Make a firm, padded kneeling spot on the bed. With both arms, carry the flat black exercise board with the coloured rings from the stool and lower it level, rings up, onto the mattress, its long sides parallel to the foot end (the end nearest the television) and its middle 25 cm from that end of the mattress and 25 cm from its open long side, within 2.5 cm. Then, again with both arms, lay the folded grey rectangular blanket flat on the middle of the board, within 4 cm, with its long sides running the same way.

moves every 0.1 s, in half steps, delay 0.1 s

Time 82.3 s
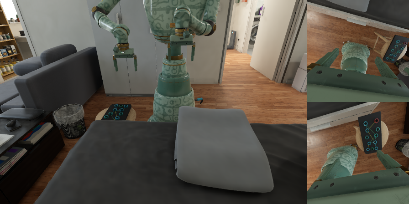C528 R454580504499600501400499510110e412500557 L535562482501600500401501510110e582526532

hold
R498498498498500500500 L498498500498502502500
R493494493494498499493 L492498497498506502495
R482486485486496500500 L486496489494512501500
R474480477480496500493 L476492484489518502495
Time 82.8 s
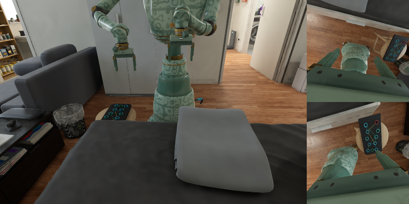C528 R452578502500600495400500508103e411498558 L534561480500600498401500515105e582526531

R465474469476494498500 L469490480487524504500
R460468462470492495493 L464488475485530505496
R456466460467490494500 L462488473483532505500
R456464462467490492492 L460488475483532507495
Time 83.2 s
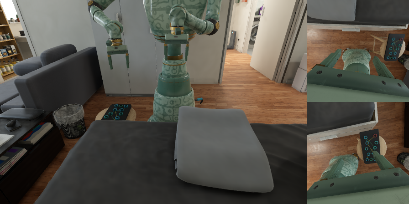C528 R443572494503596474400504502089e405488563 L526559475495599487407500536096e584524523

R457464466470490489500 L459486477484532507500
R457464470470490487492 L460486475486532510495
R453460478468488486500 L457486476486532510500
R451456487470486489500 L457486478486532512500
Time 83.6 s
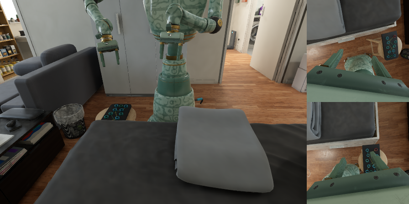C528 R433564488515587453401512491073e399474567 L517557469485596478418500558086e585521516

R465464494477490492500 L468490484488524508500
R487484496e498488512 L489496494495510503500
R498496498e505516519 L498498500500502502500
Re506522521
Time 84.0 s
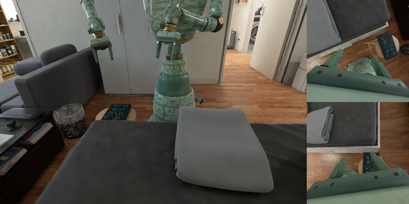C528 R428559487520581445402515485073e397468569 L512555467479595476425500566086e586519514

Re508524524
Re511530528 L502500500
R500500500e516540533
Re522548536
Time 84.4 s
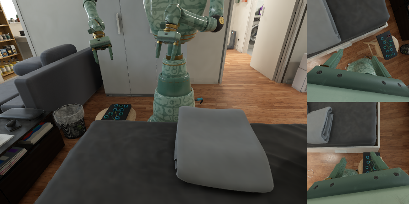C528 R428559487520581445402515485073e400475575 L512555467479595476425500566086e586520514

Re528554537
R500498500498500500500e534558538
R489490504492498499490e526534539 L490496498497506504495
R467470513482492499500e502478537 L470492495493520507500
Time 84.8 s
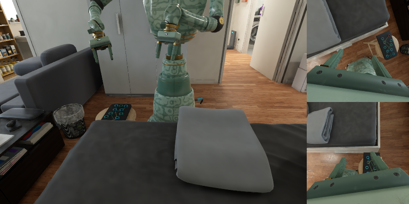C528 R427558487521580444402515484063e406485584 L512555467477594476426500568081e586520513

R449454522472488499490e491446541 L456488496488528510496
R440448530467488504500e511468563 L448486505487532514500
R441450534468490509493e539510578 L445486513489534514495
R449454534472492509500e554534574 L446484521491532515500
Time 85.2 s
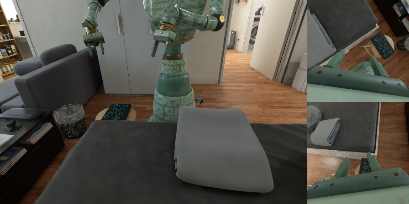C528 R415548493525567430404508473046e409479597 L501553468463590475444500583072e586517510

R463464526478496508497e551540554 L442484530491532517495
R476478518485498505500e535528531 L438486538493532517500
R488488508491498503500e518514513 L437486544493532517495
R495496503 L436486554495532517500
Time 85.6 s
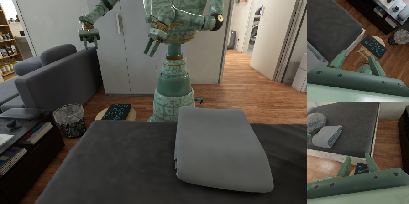C528 R409542498525559423405500470043e416485605 L487550476447583481466500594062e583517510

L435486560497532518495
L434484562497532518500
L434484563497532518495
L436486564499532516500
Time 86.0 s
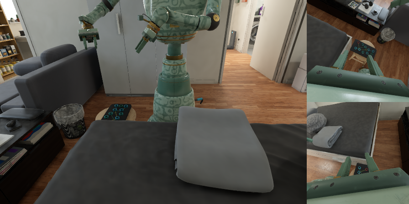C528 R409542498525559423405500470043e417485605 L472547489434575493490500600052e578516511

L436484564499532516496
L436484564501532518500
L441486561503530517496
L448488554502528514500
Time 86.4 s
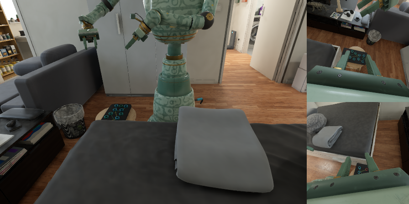C528 R409542498525559423405500470043e417485605 L458544503425565511515500599044e569514512

L460488542502522513500
L472492530503514509500e481488495
L485496516501508504500e490490490
R500498500
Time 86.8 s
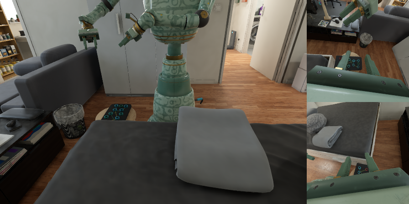C528 R409542498525559423405500470043e417485605 L451542510423560521527500596044e564512511

hold
L502498500
hold
hold
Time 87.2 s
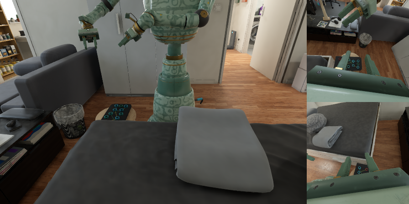C528 R409542498525559423405500470043e417485605 L451542510423560521527500596044e564512511

R500506500e504510501 L500506500
R500512500e508522499 L500512500e501512496
R500518500e510530500 L500518500e501518494
R502524498e508534499 L502524500e501526494
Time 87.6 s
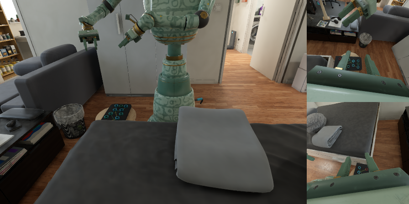C528 R409545498525559423405500470043e418489605 L451545510423560521527500596044e564514510

R502530500e508540499 L502530500e501534494
R500536500e510546500 L500536500e501540494
R500542500e511548498 L500542500e501542494
R500548500e511550496 L500548500e501544494
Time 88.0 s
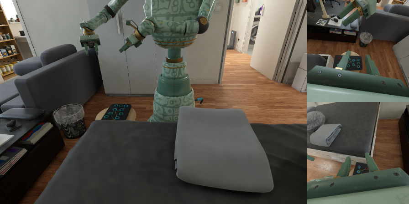C528 R409553497525559423405500470043e420499605 L451553510423560521527500596044e565522509

R500550500502500500500e511550496 L500550500e501546494
R500546500e509548495 L502546500502500500500e501546494
R500538500e509544497 L502540500e501544494
R502536500e508540499 L500538500e499542494
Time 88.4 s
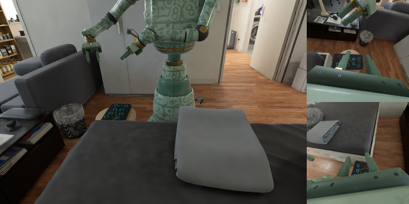C528 R409563497525559423405501470043e422510604 L451563510423560522527499596044e565532508

R502538500e507538497 L500536500e499542494
R500538500e507538497 L500534502e499544494
R500536500e507538497 L500538500e499544492
R500540502e509540497 L500542500e499544492
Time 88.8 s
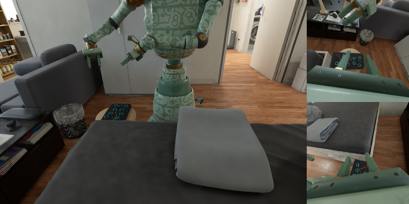C528 R409572497525559423405501470043e424519603 L451572510423560522527499596044e565542506

R500538502e509540497 L502538500e501544494
R500538500e507538497 L502536502e501544494
R502536498e507538495 L500536502e499544494
R502536500e507538497 L500538500e499544492
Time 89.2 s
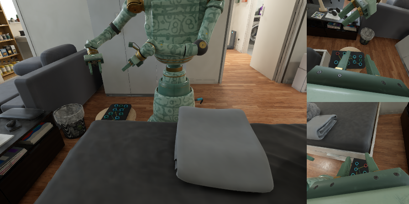C528 R409581497525559423405501470043e425527602 L451581510423560522527499596044e565552505

R500540500e509540495 L500540500e499546492
R500542500e509542495 L500540500e499548494
R500542500e509542494 L500542500e499548494
R500540500e509540495 L500542500e499546492
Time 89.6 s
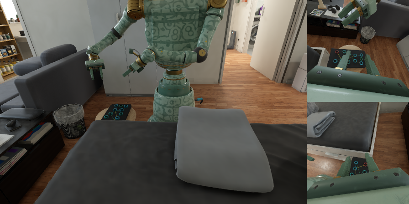C528 R409590497525559423405500470043e427536601 L451590510423560522527499596044e565562503

R500538500e509538495 L502540500e499546492
R500538502e509536495 L502536500e499546494
R500538502e509536495 L500536502e499546494
R502542500e509540494 L500542502e499546494
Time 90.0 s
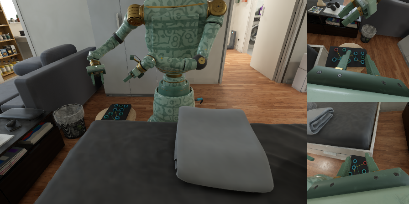C528 R409599498525559423405500470043e429544600 L451599510423560522527499596044e565573502

R502542500e509540494 L500542500e499548494
R500536500e509538494 L500536500e499548494
R500538500e509538494 L500538500e499548494
R500538500e509538494 L500540500e499548494
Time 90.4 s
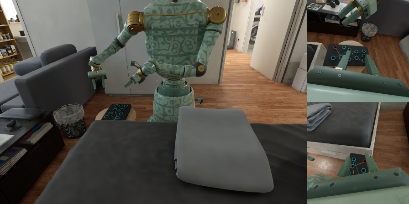C528 R409608498525559423405500470043e431553599 L451608510423560522527499596044e565583500

R500538500e510538492 L500540500e499548494
R500540500e512538492 L502540500e499548494
R500542500e512540492 L502540500e499548496
R502540500e512538492 L500540500e499546496
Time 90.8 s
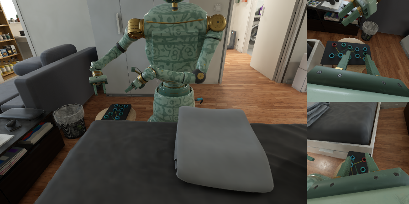C528 R409617498525559423405501470043e434562597 L451617510423560522527499596044e565594499

R502538500e512536492 L500538502e497544495
R500536500e510536492 L500536502e497544495
R500538500e510536492 L500538500e499546496
R500538500e512536492 L500538500e499548496
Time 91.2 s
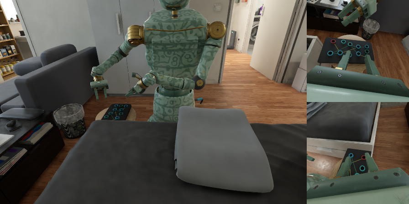C528 R409626498525559423405501470043e436570595 L451626510423560522527499596044e565604498

R500538500e512538490 L502538500e499548496
R500538502e512538490 L502538502e499546496
R500536500e512536490 L500538500e498546498
R500536500e512536490 L500536500e496546497
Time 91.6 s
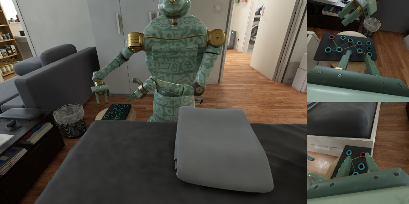C528 R409634497525559423405501470043e439578593 L451634510423560522527499596044e564614497

R502534500e514536490 L500534500e496546497
R502528500e512532492 L500528500e496544497
R500522500e509526494 L500522500e496536499
R500514500e507518495 L500516500498500500500e498522500
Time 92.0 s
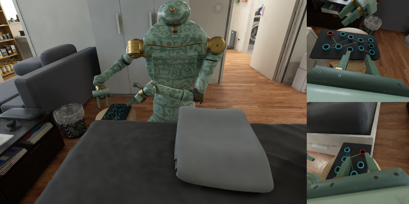C528 R409641497524559423405501470043e441585591 L451641510423560522527499596044e564624497

R500508500 L500508502e498510500
R500504500498500502500
L502502500
hold
